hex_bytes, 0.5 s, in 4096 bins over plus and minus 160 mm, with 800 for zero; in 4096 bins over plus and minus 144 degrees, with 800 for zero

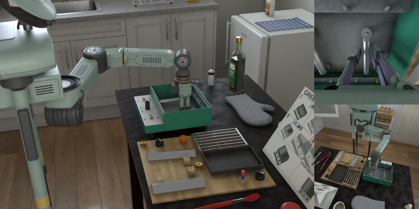R 84 867 1622, -1 100 -1, 20 0 -98, 30. Base. Camera 939, -2 45 89, 100 4 0

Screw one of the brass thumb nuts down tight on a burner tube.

73D8D8447803808795A70800800800
